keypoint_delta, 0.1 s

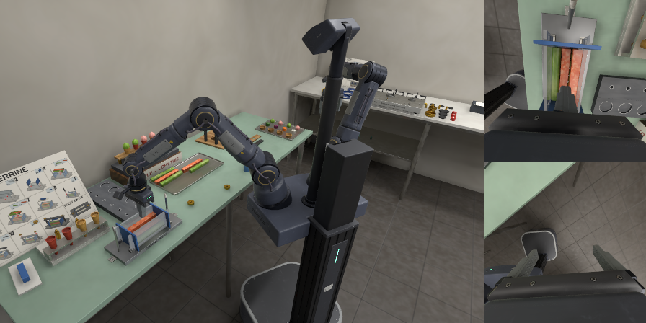R 501 573 1570, 0 100 0, 90 0 44, 110. L -367 778 906, 0 100 0, -82 0 57, 0. Base. Camera 888, 2 50 86, 100 -3 0

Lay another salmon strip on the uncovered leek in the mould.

R500500500500500500500500500 L507467534497500503505500497 B500500500
